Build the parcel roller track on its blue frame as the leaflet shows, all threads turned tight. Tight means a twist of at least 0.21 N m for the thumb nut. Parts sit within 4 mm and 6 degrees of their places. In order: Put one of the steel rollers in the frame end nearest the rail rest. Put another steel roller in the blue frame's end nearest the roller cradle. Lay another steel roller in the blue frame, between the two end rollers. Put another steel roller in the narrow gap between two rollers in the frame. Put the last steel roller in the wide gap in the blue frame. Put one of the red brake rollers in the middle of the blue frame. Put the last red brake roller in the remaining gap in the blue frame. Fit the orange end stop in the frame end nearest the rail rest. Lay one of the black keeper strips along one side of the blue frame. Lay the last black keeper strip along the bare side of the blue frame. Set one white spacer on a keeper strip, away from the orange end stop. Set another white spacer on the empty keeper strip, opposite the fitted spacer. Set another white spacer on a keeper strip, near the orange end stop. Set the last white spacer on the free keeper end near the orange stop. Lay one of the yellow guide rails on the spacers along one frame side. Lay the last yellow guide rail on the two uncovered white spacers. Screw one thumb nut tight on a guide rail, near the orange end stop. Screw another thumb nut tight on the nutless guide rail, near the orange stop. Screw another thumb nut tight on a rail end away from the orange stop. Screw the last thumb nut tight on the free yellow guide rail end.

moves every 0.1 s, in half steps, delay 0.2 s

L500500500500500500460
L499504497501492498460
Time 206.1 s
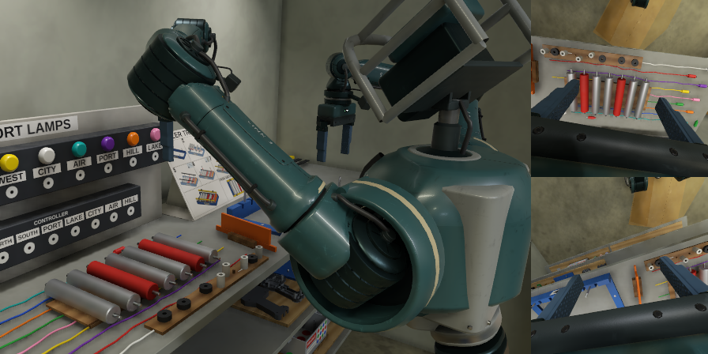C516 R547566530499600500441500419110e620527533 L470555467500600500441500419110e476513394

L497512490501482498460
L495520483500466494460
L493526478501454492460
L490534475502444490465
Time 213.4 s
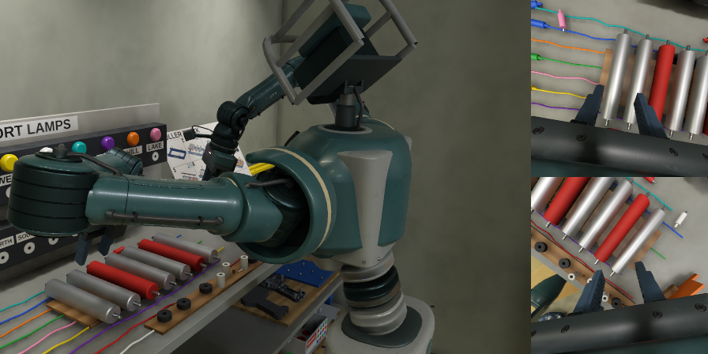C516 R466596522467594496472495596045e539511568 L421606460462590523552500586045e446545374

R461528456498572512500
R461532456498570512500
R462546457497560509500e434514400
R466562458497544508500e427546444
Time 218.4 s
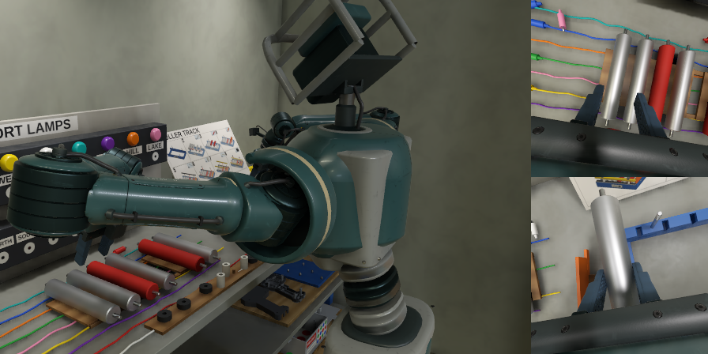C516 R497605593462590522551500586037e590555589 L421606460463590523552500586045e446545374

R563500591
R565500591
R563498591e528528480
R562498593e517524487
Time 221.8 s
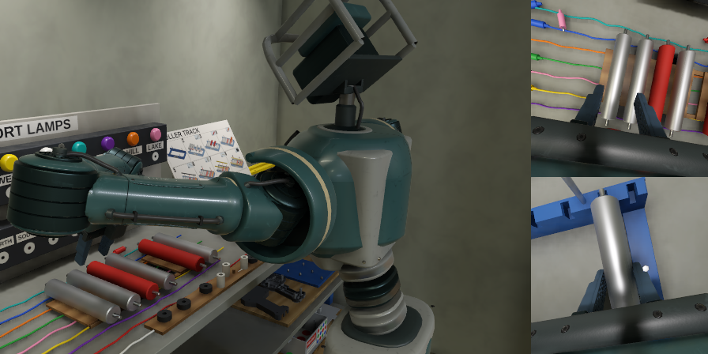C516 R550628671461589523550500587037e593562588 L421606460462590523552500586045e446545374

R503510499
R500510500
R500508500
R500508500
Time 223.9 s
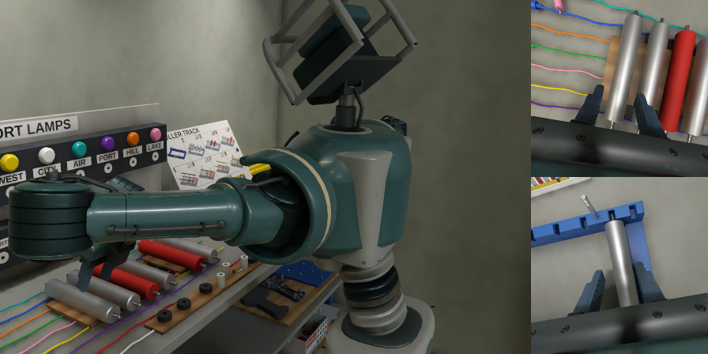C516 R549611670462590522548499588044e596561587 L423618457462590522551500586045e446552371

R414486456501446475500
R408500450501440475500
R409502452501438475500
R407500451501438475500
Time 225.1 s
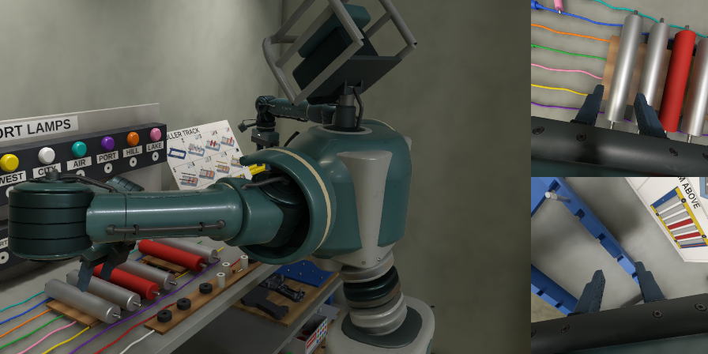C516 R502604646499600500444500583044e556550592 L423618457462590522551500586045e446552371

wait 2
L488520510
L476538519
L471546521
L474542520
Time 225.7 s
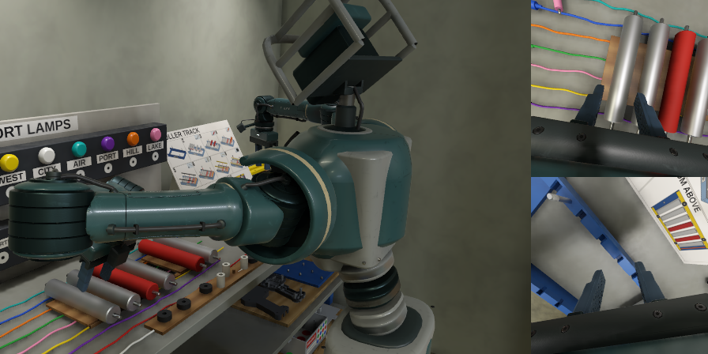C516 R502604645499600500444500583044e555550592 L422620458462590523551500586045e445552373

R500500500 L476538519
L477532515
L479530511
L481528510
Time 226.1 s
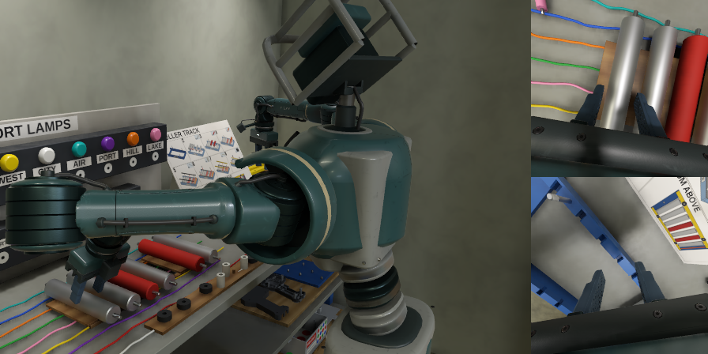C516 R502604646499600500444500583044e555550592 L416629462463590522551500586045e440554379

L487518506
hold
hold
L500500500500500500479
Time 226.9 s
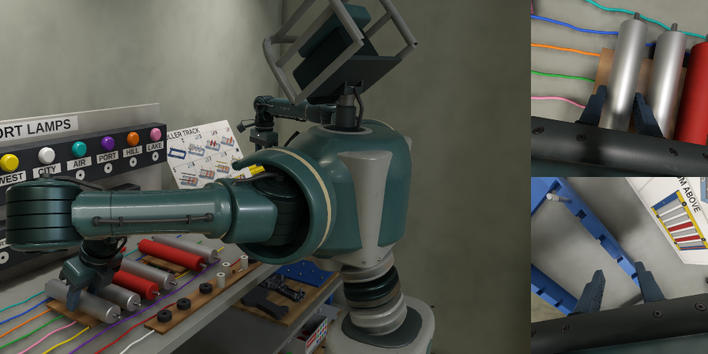C516 R502604646499600500444500583044e555550592 L412634465463590523551500586038e438556383

hold
L500468500
L500434500e510470484
L502404505e512460483
L507396509500502500500e512460490
L519398524500504500500e507460505
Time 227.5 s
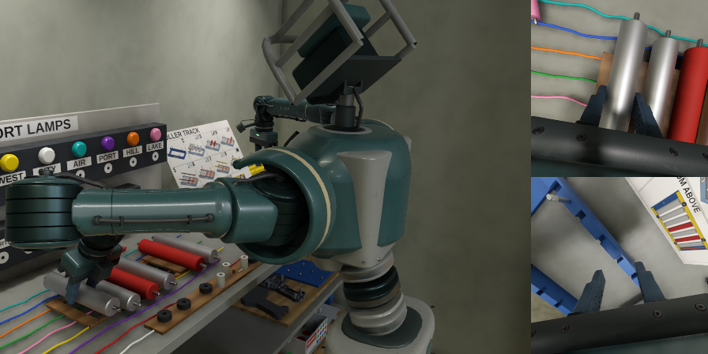C516 R502604646499600500444500583044e555550592 L412628465463590522551500586037e439553382

L533406539500506500500
L548422556500508500500
L559440566500510500500
L565456572500512500500
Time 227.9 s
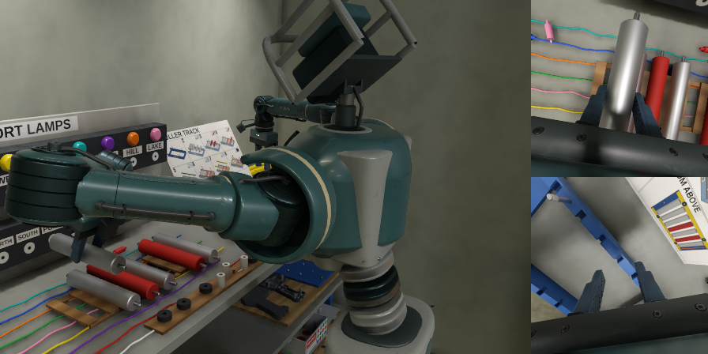C516 R502604646499600500444500583044e555550592 L416607469463590523553500585037e441544382

L566464575500512500500e488458574
L560472569502510501500e494462570
L548476556502508501500e497472556
L526486528
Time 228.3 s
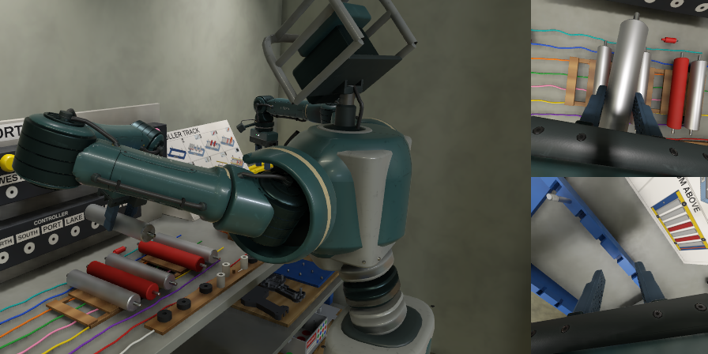C516 R502604646499600500444500583044e555550592 L429597484465590525560500580037e438536396

L507494509
hold
hold
hold
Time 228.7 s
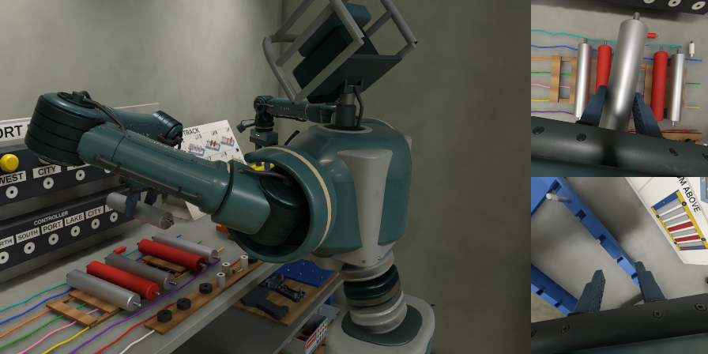C516 R502604646499600500444500583044e555550592 L436594491466590527562500578037e437532404

B500499500
B500496501
B499493501
B499490502
B499488502
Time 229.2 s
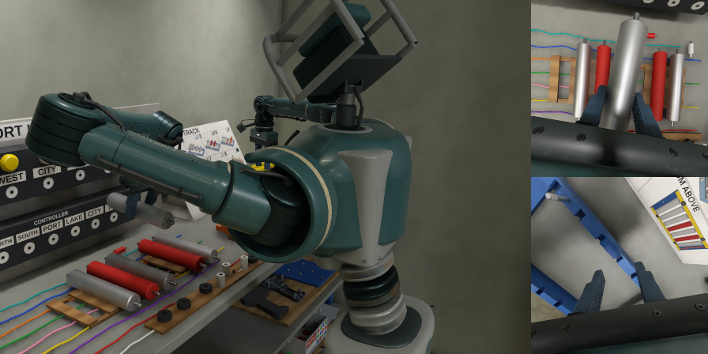C516 R502604646499600500444500583044e555550593 L436594492466590527562500578037e437533404

B499485503
B499482503
B499480504
B498478504
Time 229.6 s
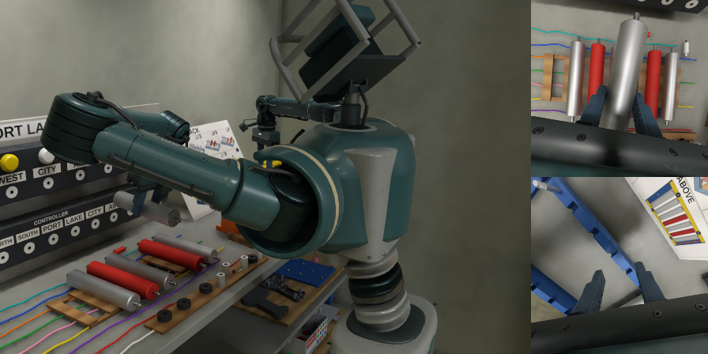C516 R504604651499600500443500582044e557550597 L439594495466590527562500579037e441533408

B498475505
B498473505
B498471505
B498469505
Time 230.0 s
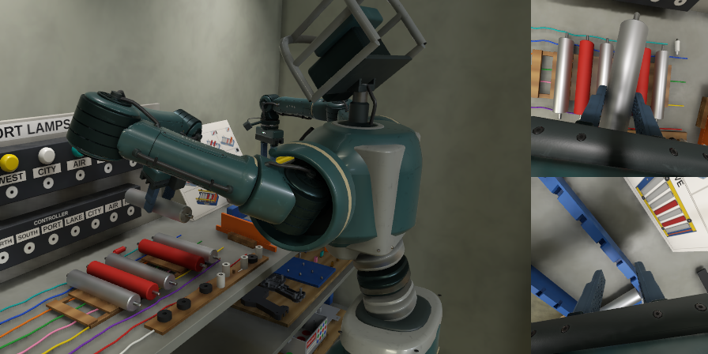C516 R507604658499600500442500582044e561550605 L445594502465590527561500579037e447533414

B498467506
B498466506
B497465507
B497463507
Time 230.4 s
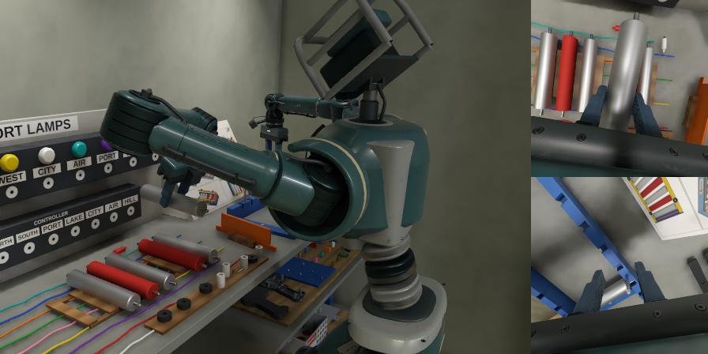C516 R512604669499600500441500581044e566550616 L451594512465590526559500580037e455533424

B497462507
B498461507
B498460507
B497460507
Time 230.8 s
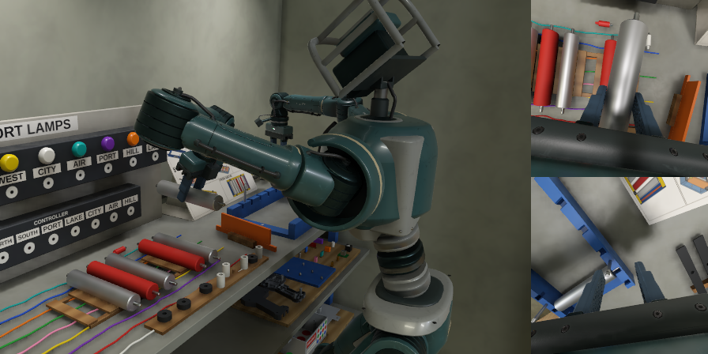C516 R516604682499600500439500579044e572550629 L459594523464590525558500582037e465533435

B497460507
B497460508
B497460508
B497460507
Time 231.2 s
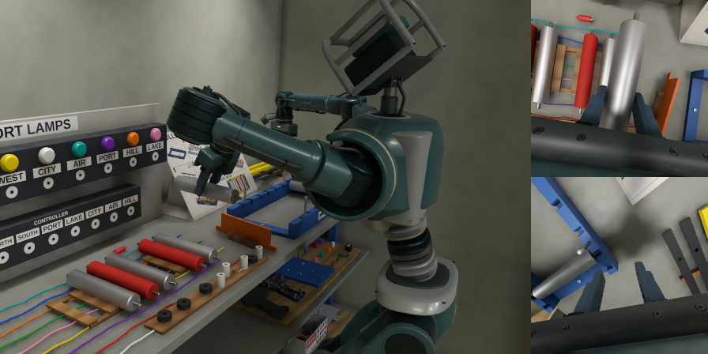C516 R521604695499600500437500578044e578550644 L468594536464590524556500583037e475533447

B498460507
B498461507
B497462507
B497463507
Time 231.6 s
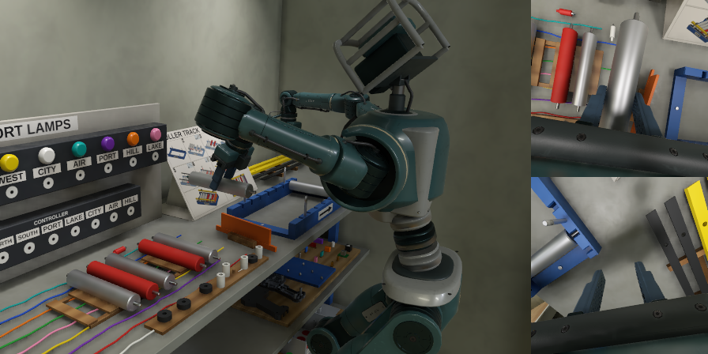C516 R525604709499600500436500577044e583550659 L476594548463590524554500584037e485533460

B498465507
B498466506
B498468506
B498469506
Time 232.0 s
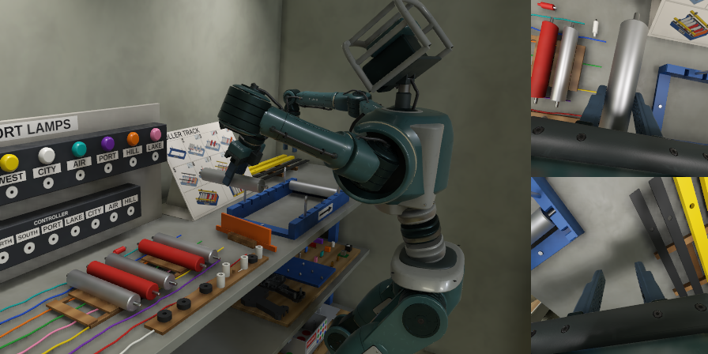C516 R529604722499600500434500575044e588550673 L483594560463590523552500585037e494533472

B498471505
B498473504
B498475504
B498477505
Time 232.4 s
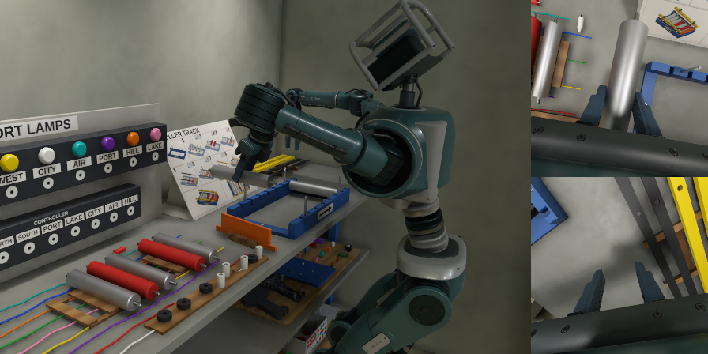C516 R532604732499600500433500574044e592550685 L488594570463590522551500586037e501533482

B498480504
B499483503
B499485502
B499488502
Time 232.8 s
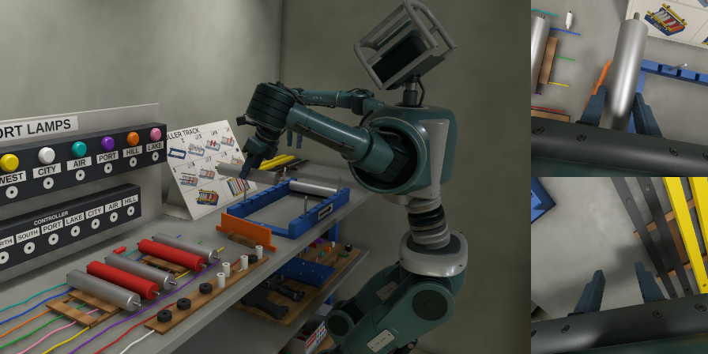C516 R534604740499600500432500573044e595550694 L492594577462590522550500587037e506533490

B499491502
B500493502
hold
hold
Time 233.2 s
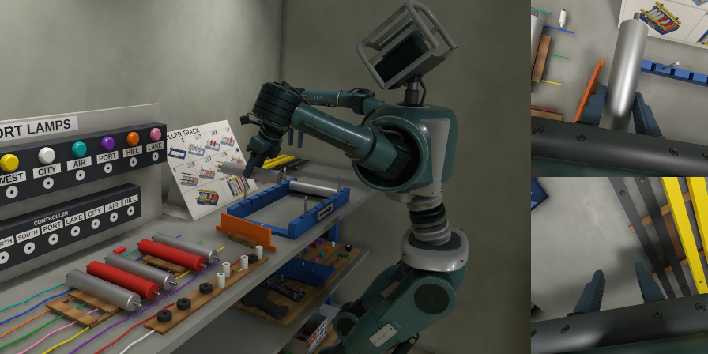C516 R535604744499600500432500573044e596550699 L494594581462590522549500587037e509533494

hold
hold
hold
L517510519
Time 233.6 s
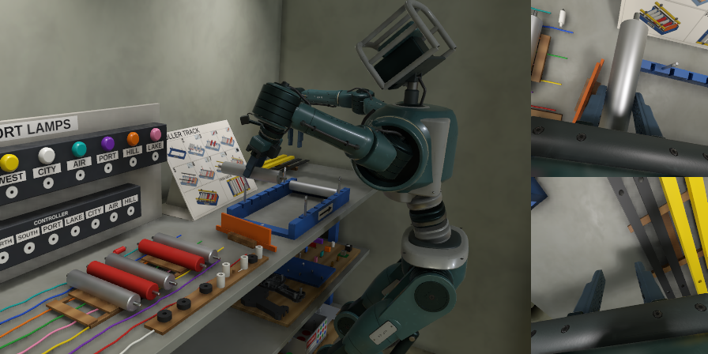C516 R535604744499600500431500573044e596550700 L494594581462590522549500587037e510533495

L534524536
L545534552
L549542558500502500500
L547552553
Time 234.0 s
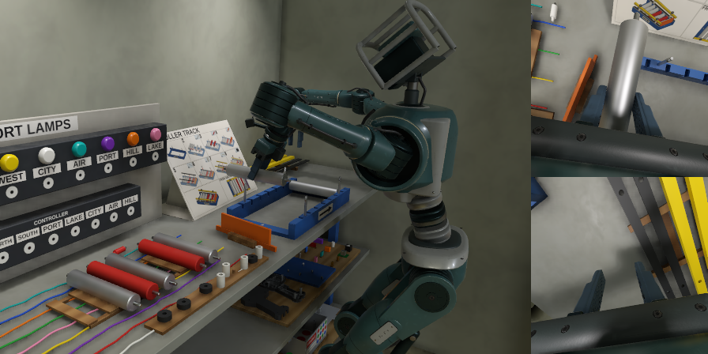C516 R535604744499600500431500573044e596550699 L499597586462590521549500587037e508532500

L540560542e487516570
L528568529e490522558
L515572516
L507568505
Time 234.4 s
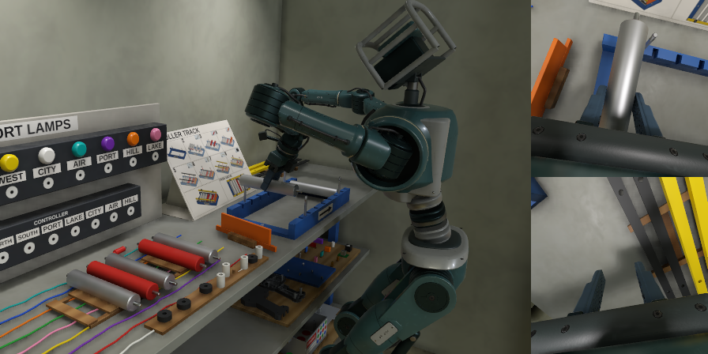C516 R535604744499600500431500573044e596550700 L508609596462590522550500587037e504535516

L501556498
L501532498
L500510500
hold
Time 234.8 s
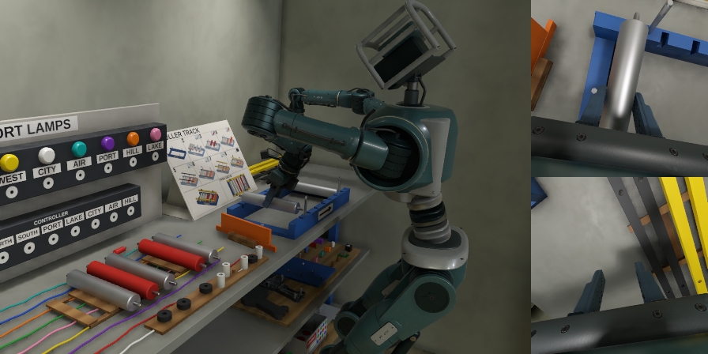C516 R535604744499600500431500573044e596550699 L509623597463590522550500587037e502543522

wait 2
L500500500
L501502498
L501506498
L500508500
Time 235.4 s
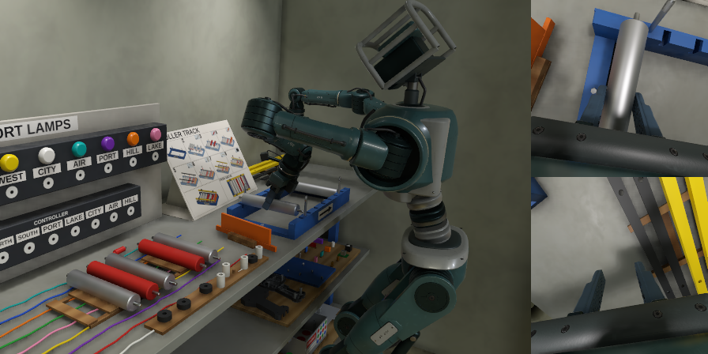C516 R535604744499600500431500573044e596550699 L509624598462590522550500587037e502544523

L500510500
L500510500
L500510500
L500510500
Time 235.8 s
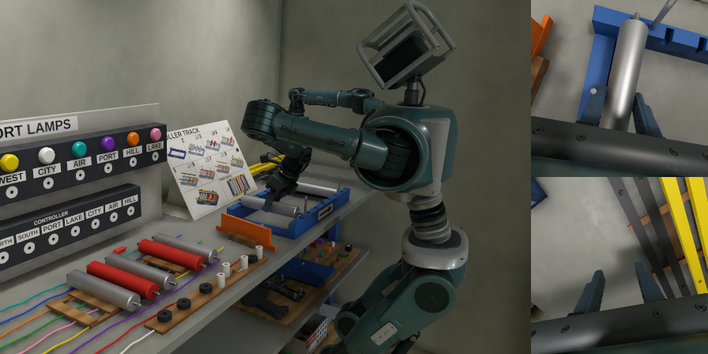C516 R535604744499600500431500573044e596550699 L509626597462590522550500587037e501545523

L501510498
L501510498
L500510500
L500510500
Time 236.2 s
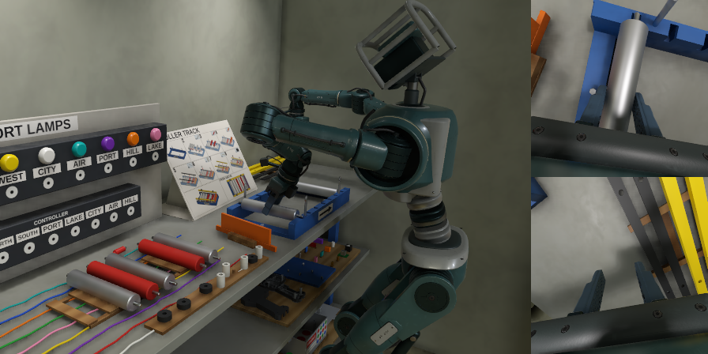C516 R535604744499600500431500573044e596550699 L509628597463590522550500587037e501547524

L502510501
L502510501e500500506
L500508500
L500504500
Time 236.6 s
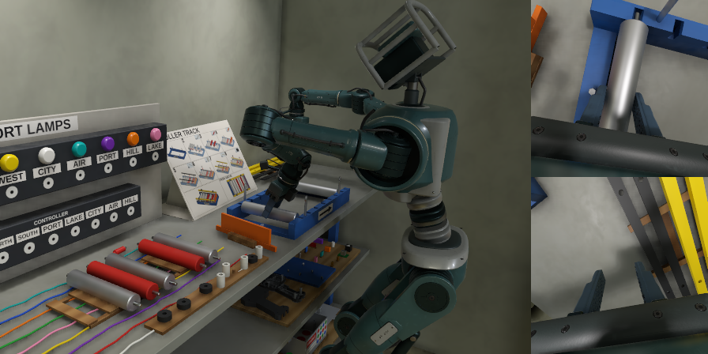C516 R535604744499600500431500573044e596550700 L509631597463590522550500587037e501549524

hold
hold
L501502498500500500510
L501502498500500500507
hold
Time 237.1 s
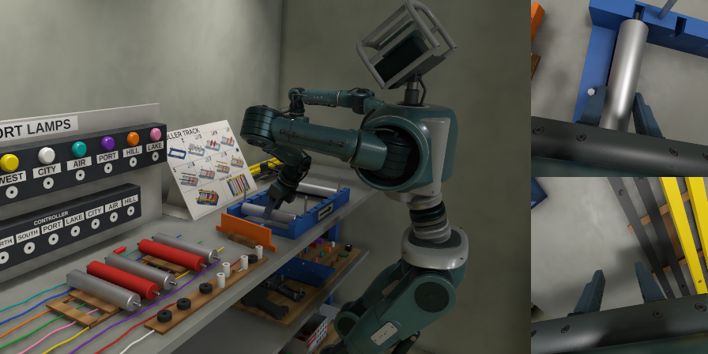C516 R535604744499600500431500573044e596550700 L509632597462590522550500587037e501549525

hold
L499482502
L499452502
L500420500
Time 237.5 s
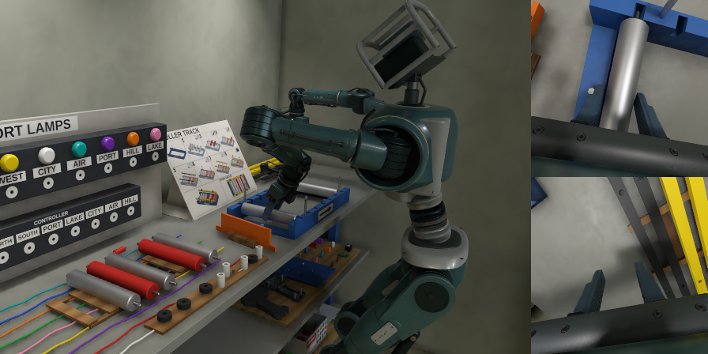C516 R535604744499600500431500573044e596550700 L509632597463590522550500587044e501549525

L499402497e516438474
L489404483e518440456
L473418458499500502500e518458428
L456446433501500503500e518480404
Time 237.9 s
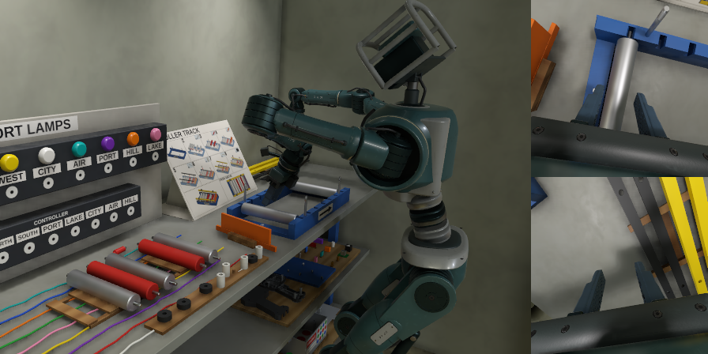C516 R535604744499600500431500573044e596550700 L509617597462590522550500587044e503540521

L447476417e519502390
L443496409501500503500e523518385
L442502407e531526386
L442502407501500503500e539528391
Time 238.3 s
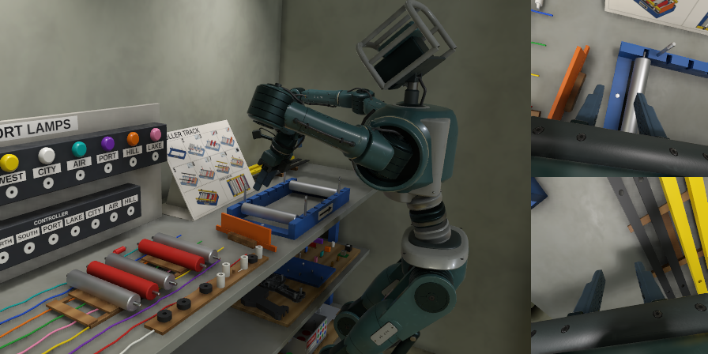C516 R535604744499600500431500573044e596550699 L501605584461589523550500587044e507535502

L442500407501500503500
L442500407
L443502405501500503500
L442500407
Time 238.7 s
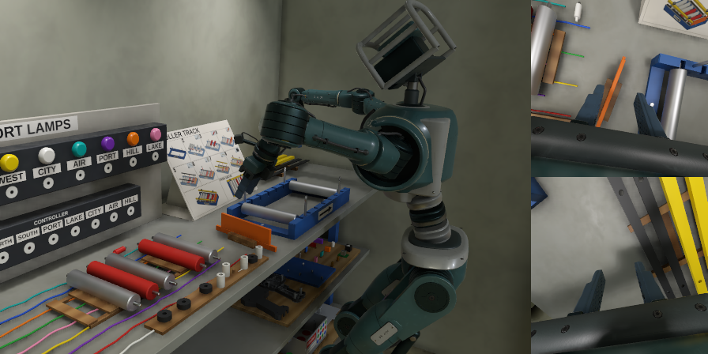C516 R535604744499600500431500573044e596550700 L489605565460588524551499586044e515541478

L442500407501500504500
L442500407e553530449
L444502407
L442500409501500503500
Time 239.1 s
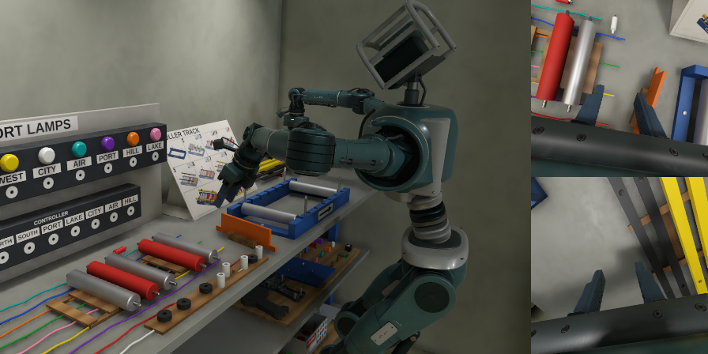C516 R535604744499600500431500573044e596550700 L476605545458587525551499586044e527550461

L442502407
L443500405501500503500
L444500407501500504500
L443500409
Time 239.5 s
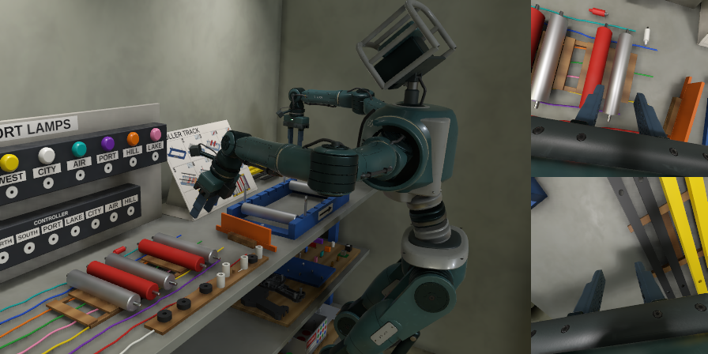C516 R535604744499600500431500573044e596550700 L464605525457586526551499586044e536556453

L443500409501500503500
L442500407501500503500
L442500407501500504500
L443502409
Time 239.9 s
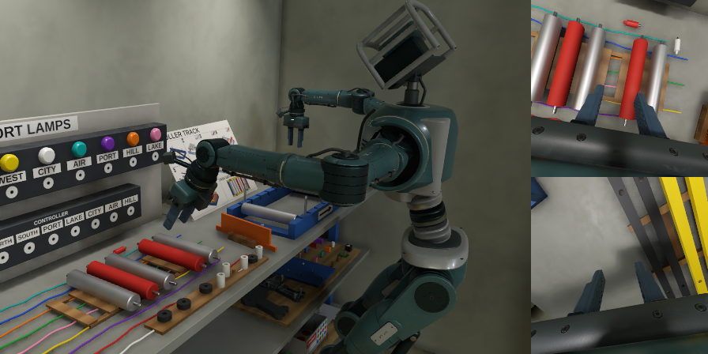C516 R535604744499600500431500573044e596550700 L451605505455585527551499586044e540559451

L444502407501500503500
L445516410501500503500e472486520
L449536418e463484525
L456548433499500504500
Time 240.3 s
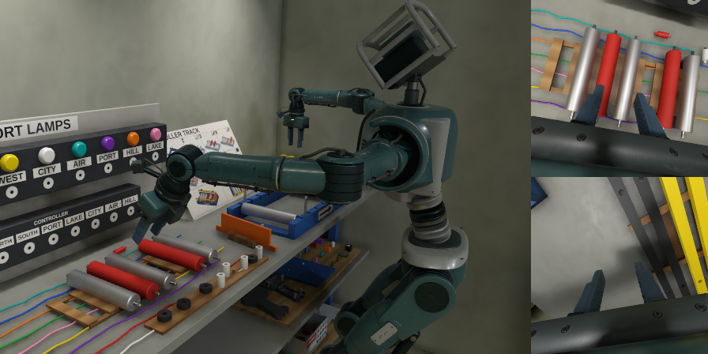C516 R535604744499600500431500573044e596550700 L439605485454584528551499586044e538559453

L472556454
L486544474
L495520490
L499504497
